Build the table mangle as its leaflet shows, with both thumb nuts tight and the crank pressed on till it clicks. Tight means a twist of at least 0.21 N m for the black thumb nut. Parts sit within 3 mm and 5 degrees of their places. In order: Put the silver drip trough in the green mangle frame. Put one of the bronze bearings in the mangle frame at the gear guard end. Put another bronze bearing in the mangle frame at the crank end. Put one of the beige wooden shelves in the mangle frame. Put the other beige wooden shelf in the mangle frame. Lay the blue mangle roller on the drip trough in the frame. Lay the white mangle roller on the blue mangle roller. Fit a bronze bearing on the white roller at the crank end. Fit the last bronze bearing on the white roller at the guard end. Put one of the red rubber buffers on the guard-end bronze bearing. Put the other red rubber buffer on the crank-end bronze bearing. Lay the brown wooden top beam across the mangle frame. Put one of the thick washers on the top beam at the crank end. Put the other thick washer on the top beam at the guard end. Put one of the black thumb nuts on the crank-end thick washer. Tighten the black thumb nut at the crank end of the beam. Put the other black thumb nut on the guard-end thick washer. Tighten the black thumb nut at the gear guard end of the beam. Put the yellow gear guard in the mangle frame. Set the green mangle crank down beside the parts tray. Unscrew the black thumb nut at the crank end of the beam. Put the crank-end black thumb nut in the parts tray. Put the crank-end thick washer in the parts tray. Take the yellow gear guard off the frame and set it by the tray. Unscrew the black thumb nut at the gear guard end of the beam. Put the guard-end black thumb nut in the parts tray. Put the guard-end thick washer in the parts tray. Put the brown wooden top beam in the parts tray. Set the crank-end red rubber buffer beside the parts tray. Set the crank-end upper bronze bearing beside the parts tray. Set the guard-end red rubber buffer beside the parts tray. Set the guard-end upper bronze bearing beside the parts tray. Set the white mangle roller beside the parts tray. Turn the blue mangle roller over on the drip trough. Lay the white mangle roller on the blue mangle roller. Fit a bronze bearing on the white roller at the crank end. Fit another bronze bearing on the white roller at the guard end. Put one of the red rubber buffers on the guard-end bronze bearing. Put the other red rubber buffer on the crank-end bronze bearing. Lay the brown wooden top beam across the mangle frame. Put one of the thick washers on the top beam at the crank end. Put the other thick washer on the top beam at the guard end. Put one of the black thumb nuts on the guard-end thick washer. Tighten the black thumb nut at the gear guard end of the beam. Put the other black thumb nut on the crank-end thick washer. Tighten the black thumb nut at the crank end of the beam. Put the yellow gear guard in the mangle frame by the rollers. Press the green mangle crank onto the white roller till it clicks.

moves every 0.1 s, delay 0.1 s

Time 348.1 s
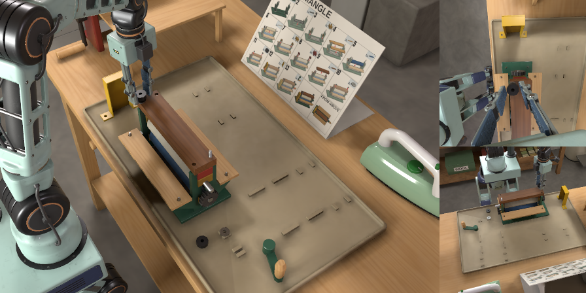C548 R447720492500600499586501551035e420618415

R500500500500554500500
R500500500500554500500
R500500500500554500500
R500500500500553500500
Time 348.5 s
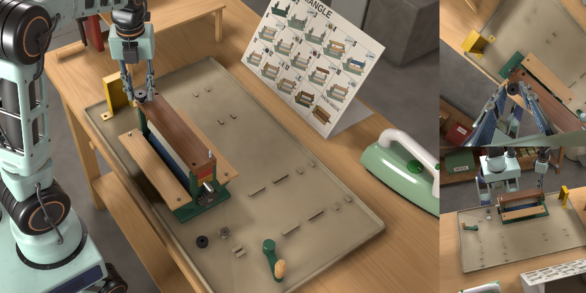C548 R447720492500600499598500482035e419618415

R500500500500553500500
R500500500500554500500
R500500500501555500500
R500500500501553500500
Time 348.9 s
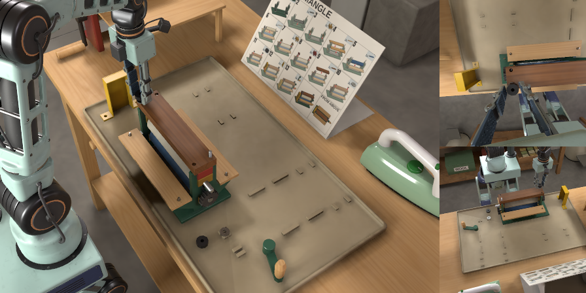C548 R447720492500600499556500417035e418618415

R500500500500554500500
R500500500500554501500
R500500500500554500500
R500500500500555500500
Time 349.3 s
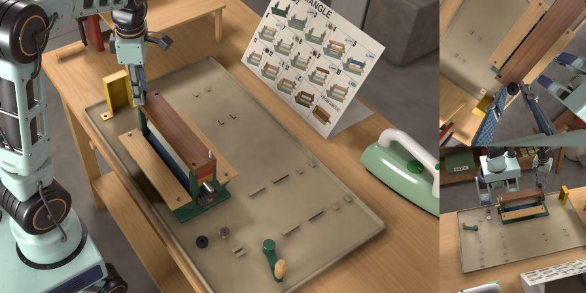C548 R447720492500600499478499402035e418618415

R500500500500554500500
R500500500500554500500
R500500500500554500500
R500500500500554500500
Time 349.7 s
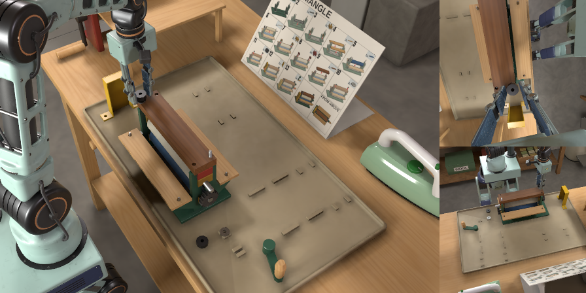C548 R447720492500600499409499458035e417618416

R500500500500553500500
R500500500500550500482
R500500500500531500500
R500500500500507500500
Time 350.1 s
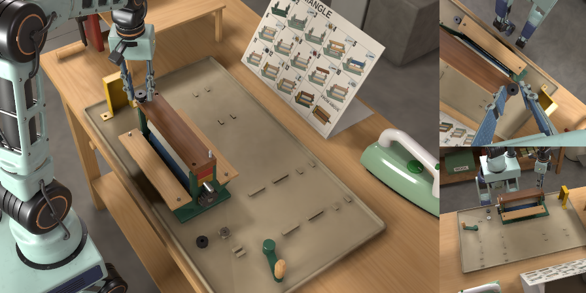C548 R447720492499600499401500512029e417618416

R500500500500479500500
R500500500500457500500
R500500500500447500500
R500499500500445500500
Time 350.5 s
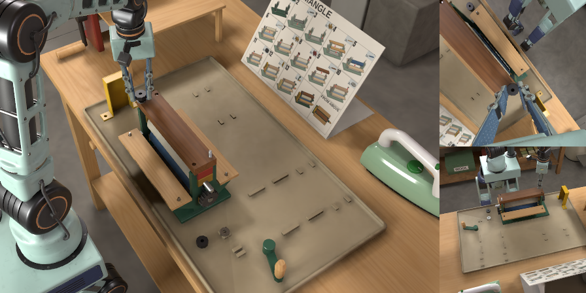C548 R447720492500600499412499452027e417618416

R500499500500444500500
R500499500500445500500
R500499500500445500500
R500499500500445500500
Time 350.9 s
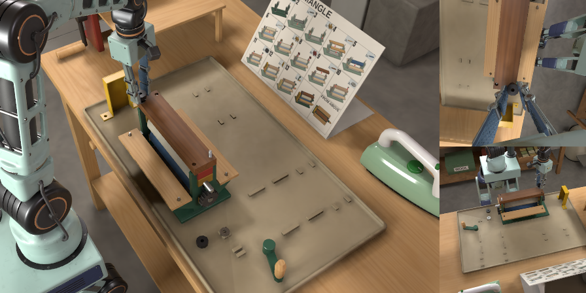C548 R447720492500600499466499406027e418618415

R500499500500445500500
R500499500500445500500
R500499500500445500500
R500499500500445500500
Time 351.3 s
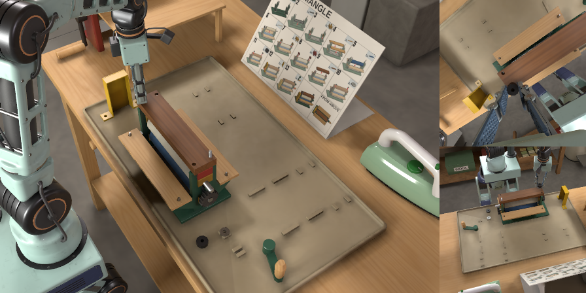C548 R447720492500600500554500416027e418618415

R500499500500444500500
R500499500500444500500
R500499500500444500500
R500499500500445500500
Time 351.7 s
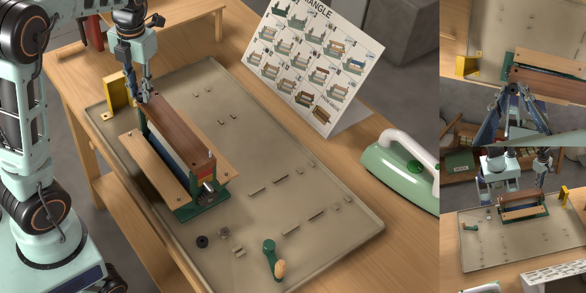C548 R447720492499600500597501474027e419618415

R500499500500446500500
R500498500500444500500
R500498500500445500500
R500498500500445500500e504500498
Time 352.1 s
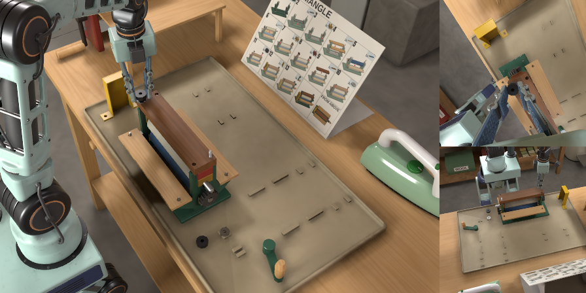C548 R447720492499600499579501562027e419618415

R500498500500445500500
R500498500500445500500
R499499500500445500500
R500501500500448500500
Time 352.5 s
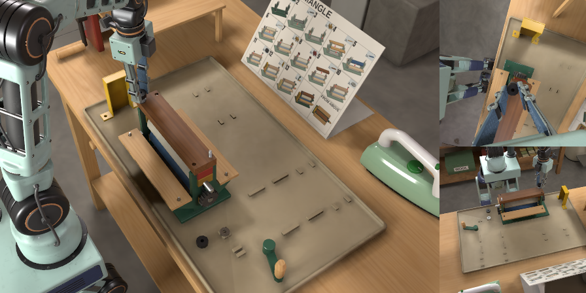C548 R447720492499600499509501600027e420618414

R500500500500467500500
R500500500500488500500
hold
hold
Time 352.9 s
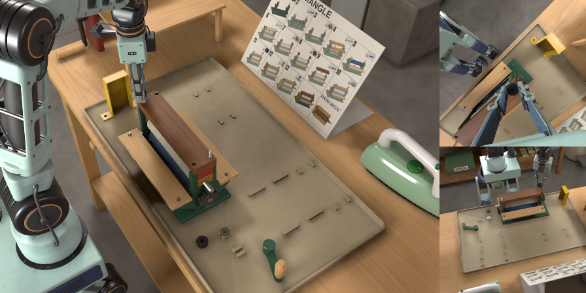C548 R447720492499600499490501599027e421618414

R500495500
R498489500
R493484504500499500500
R486486509
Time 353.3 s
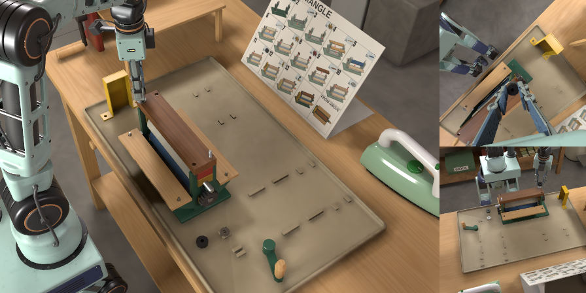C548 R446716492499600500489500599027e419618413

R479504514500498500500
R474524518500497500500
R471537520500496500500
R471541520501495500500
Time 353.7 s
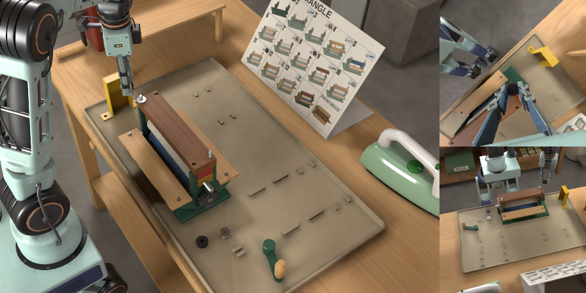C548 R435723499500600498485501599027e423620420

R474545517501495500500
R479547514501496500500
R485550510501496500500
R490552506501496500500
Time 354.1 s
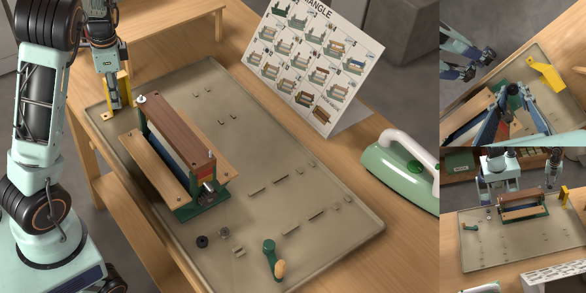C548 R425746506500600498477502597027e430625433

R495552503501496500500
R499547501501496500500
R501538500
R501527500501499500500
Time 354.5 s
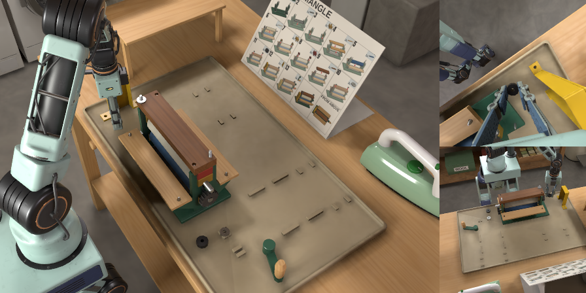C548 R425765507500600499473501596027e436633444

R500517500
R500509500500499500500
R501504500
R501502500
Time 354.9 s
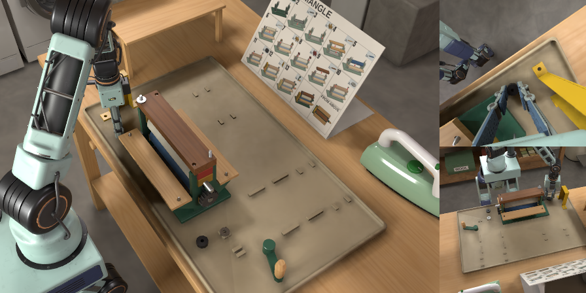C548 R425769506500600499472501596027e437635447

R500501500
hold
hold
R500500500500500500515
R500500500500500500514
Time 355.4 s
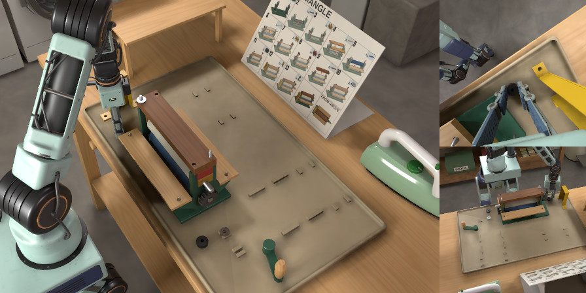C548 R425769506500600499472501596027e437635447

hold
hold
hold
hold
R500495500
